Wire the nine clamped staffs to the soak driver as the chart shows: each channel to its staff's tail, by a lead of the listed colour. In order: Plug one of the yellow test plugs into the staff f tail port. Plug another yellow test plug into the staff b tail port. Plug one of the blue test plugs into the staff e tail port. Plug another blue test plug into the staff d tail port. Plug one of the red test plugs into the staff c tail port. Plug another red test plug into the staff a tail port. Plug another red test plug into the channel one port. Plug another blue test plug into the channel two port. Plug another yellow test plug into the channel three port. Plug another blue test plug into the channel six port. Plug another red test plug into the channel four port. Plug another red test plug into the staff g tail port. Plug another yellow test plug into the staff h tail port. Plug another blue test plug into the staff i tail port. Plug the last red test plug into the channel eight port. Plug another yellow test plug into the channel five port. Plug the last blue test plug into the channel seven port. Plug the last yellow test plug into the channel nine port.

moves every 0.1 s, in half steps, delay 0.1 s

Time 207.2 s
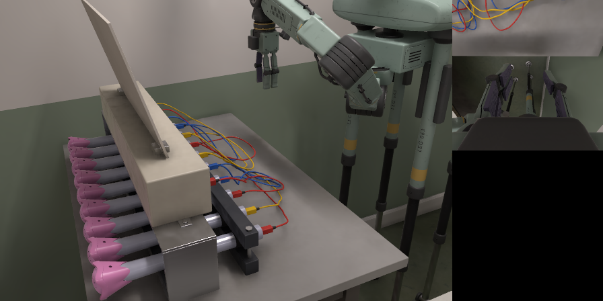C527 R524595552500600500460500592060e565564477

done
